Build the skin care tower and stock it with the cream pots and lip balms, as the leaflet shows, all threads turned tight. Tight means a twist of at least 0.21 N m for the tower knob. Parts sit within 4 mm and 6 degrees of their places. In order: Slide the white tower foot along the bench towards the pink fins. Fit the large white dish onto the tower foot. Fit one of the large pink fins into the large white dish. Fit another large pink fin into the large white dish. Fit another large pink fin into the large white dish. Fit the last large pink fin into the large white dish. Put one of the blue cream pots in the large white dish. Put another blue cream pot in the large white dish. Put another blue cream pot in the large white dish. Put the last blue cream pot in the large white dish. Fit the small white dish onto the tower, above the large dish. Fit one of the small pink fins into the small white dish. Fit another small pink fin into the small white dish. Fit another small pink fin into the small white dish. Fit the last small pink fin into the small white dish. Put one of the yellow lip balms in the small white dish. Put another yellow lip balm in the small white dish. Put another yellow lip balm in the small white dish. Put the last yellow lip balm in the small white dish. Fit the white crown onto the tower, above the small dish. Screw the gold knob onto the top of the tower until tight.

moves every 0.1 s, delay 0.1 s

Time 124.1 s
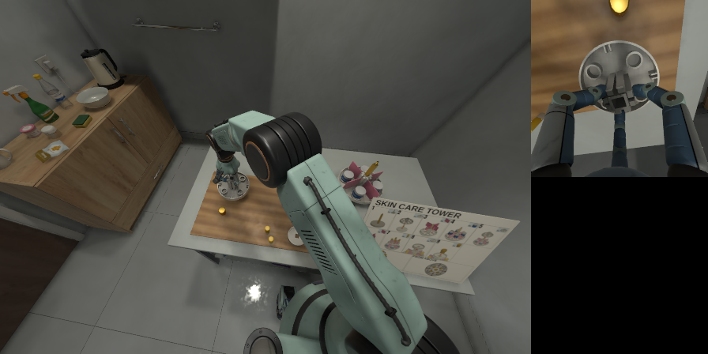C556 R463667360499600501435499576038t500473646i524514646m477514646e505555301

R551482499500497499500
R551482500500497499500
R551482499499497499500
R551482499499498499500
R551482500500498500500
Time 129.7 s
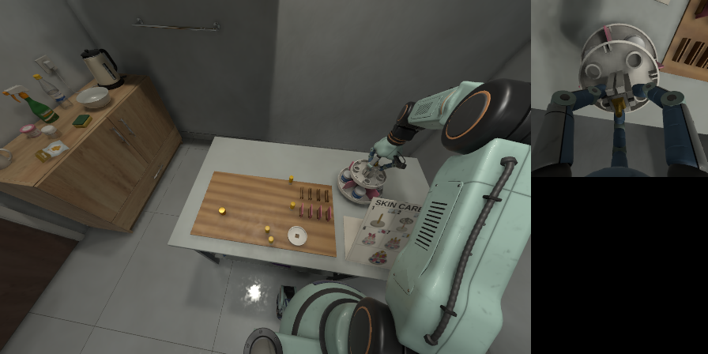C556 R613652366501600500410501544041t500471646i524514646m476514647e581542300

Rt500494500i506503500m494504500
R500501500t500493500i506503500m493504500
Rt500496500i504502500m496503500
Rm498501500
hold
hold
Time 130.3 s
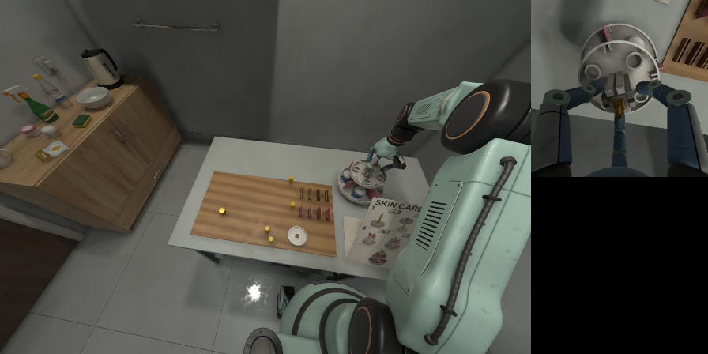C556 R613652366501600500410501544056t500464646i531518646m469518647e581542300

R500491500
R500484500
R500488499
hold
hold
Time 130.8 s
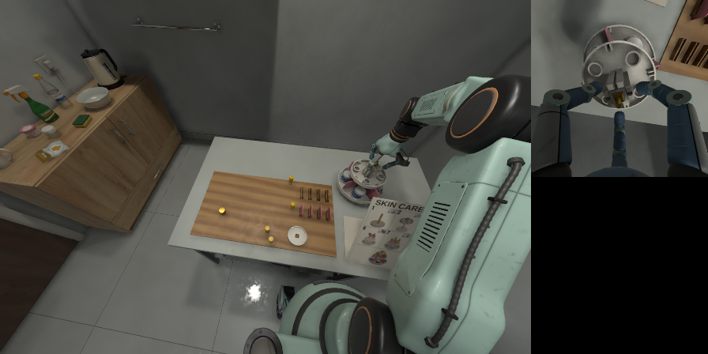C556 R613648366501600500410501544056t500464646i531518646m469518647e580540299

R500500501
R499498500t500505500i496497500m505497500
R496492498499499500500t500511500i490494500m510494500
R492486495499498501500t500511500m510494500
R484487491498497501500t500511500i490495500m510494500
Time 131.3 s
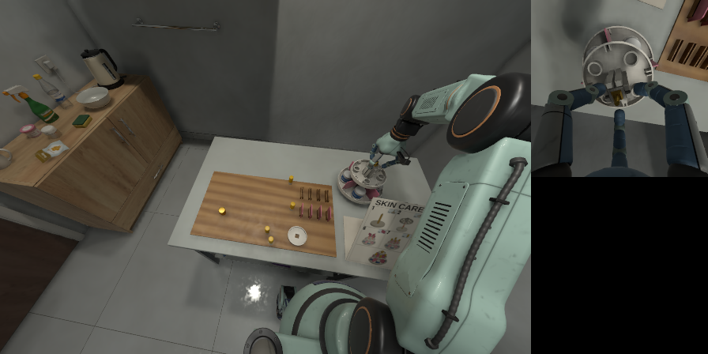C556 R612645365501600500410501543042t500471646i525514646m475515647e580539298

R476492487497496501500t500502499i497499499m504498498
R465502482496495502500t500508497i490495496m510494495
R456511478495494502500t500501500i499499500m502499500
R451520477495493502500t500507498i492495497m508495497
R452526478495493502500t500511496i487492494m513492494
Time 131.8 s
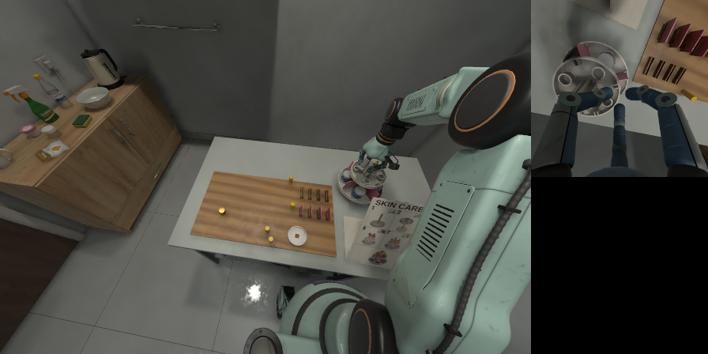C556 R594646356498600493406501534022t500480645i516510645m485509645e572533295

R452530478494493502500t500499501i500500501m500500501
R454532477494493502500t500503500i496498499m504498499
R458533475495493502500t500493504i508505505m491506505
R462535473495493502500i506503503
R467533473495494502500
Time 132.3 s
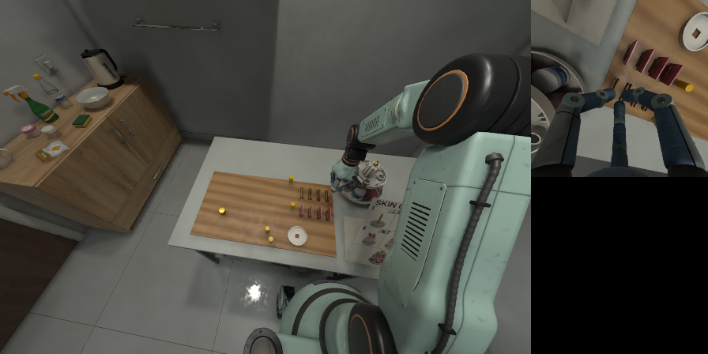C556 R570663342497599483402501521014t500483645i512507644m488507644e563534298

R473530475496495501500
R481522482498497501500
R488514488
R495507494
R499503499500500500500
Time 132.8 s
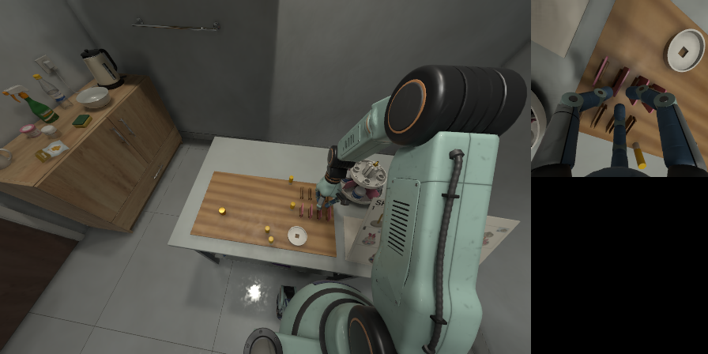C556 R558676332497598478401500515023t500480647i517509646m484510646e557538303

R500500500
hold
hold
hold
R500508501
R500516501
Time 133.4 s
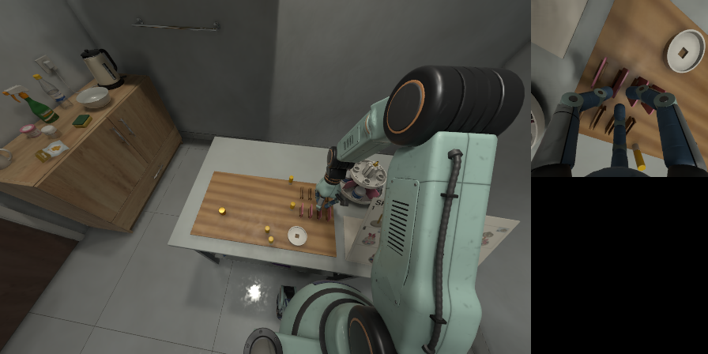C556 R558676332497598478401500515023t500480647i517509646m484510646e557539304

R500518500
R500514500
R500508499
hold
hold
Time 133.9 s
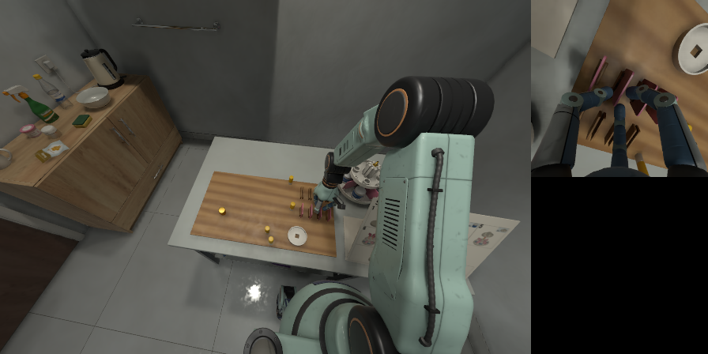C556 R558683332497598478401500515023t500480647i517509646m484510646e557544308

hold
Rt500505500i496498501m503498501
hold
Rt500506500i496498500m504497500
Rt500506500i494497500m505497500
Rt500505500m505497500
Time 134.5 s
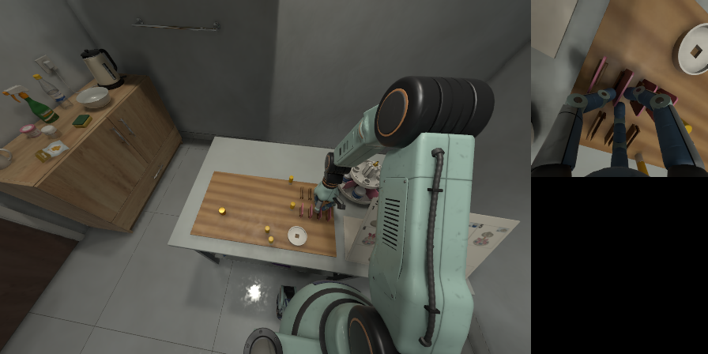C556 R558683332497598478401500515014t500486647i513508647m487508647e557544308

Rt500506500i495497500m505497500
Rt500502499i494496499m505497499
Rt500500499i499499499m506496499
Rt500503499i497498499m503498499
Rt500508497i495496497m504497497
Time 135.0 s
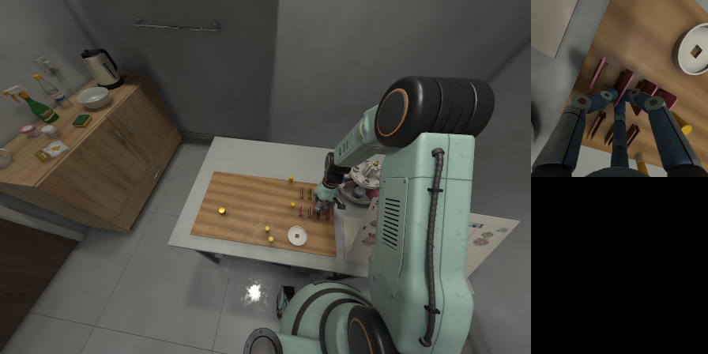C556 R558683332497598478401500515004t500488647i508505647m493505647e557544308

Rt500511496i491494495m507495495
hold
Rt500508496i492493494m506494495
Ri492494494m508494495
hold
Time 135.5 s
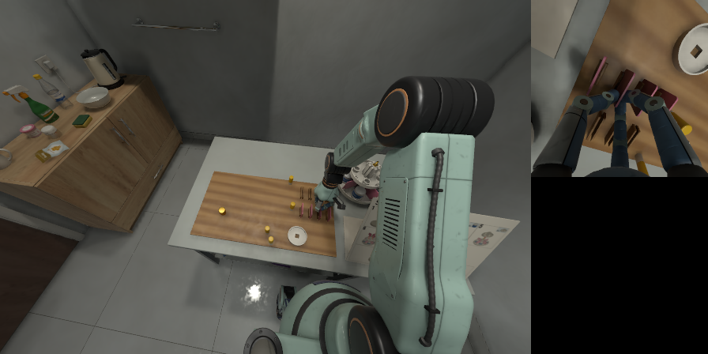C556 R558683332497598478401500515001t500491647i507505647m493505646e557544308

hold
R500492500
R500484500
R500484500
R500487500
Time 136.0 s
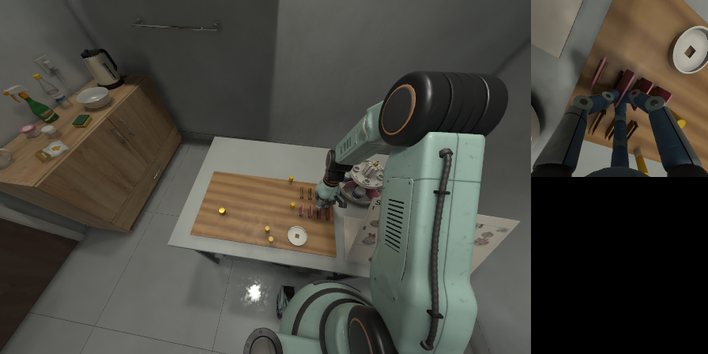C556 R558679332497598478401500515001t500491647i506505646m494505646e557541306

R502488503500499500500
R505489506499498500500
R512483514499497500500
R518475522500495500500
R525467529500493499500
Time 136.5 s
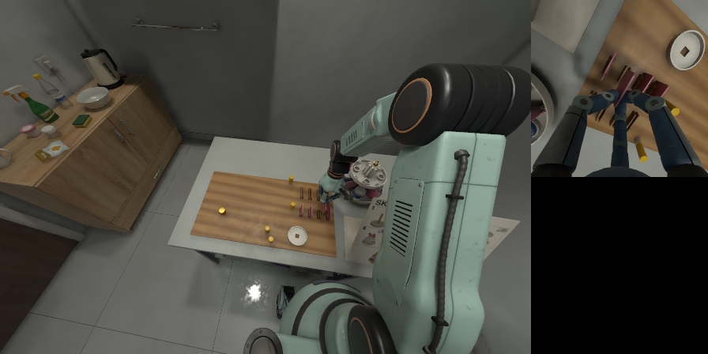C556 R562671336498597478401500511001t500491647i506505646m494505646e558538303

R529462534500492499500
R532461537500492499500
R534462538500492499500
R536464538500491499500
R537466539500491499500
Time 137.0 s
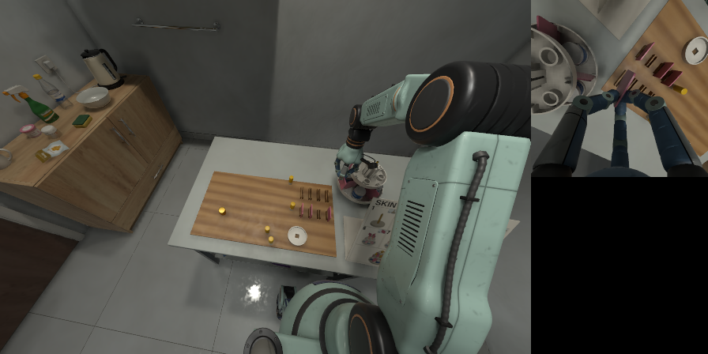C556 R579650356503597478400502496001t500491647i506505646m494505646e563537301

R540472540500490499500i493494496m507494495
R542478539500488499500
R541485535500485499500
R538492528500484498500
R530498519501488498500
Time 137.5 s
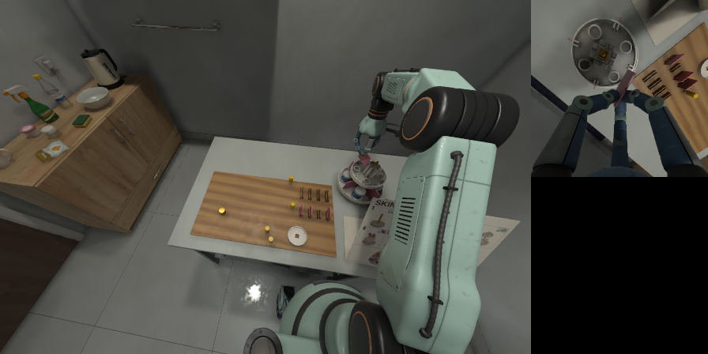C556 R601637376509597478404503474001t500491647i507505646m494505646e571549309

R520502511
R510502505
R503501502500499500500
hold
hold
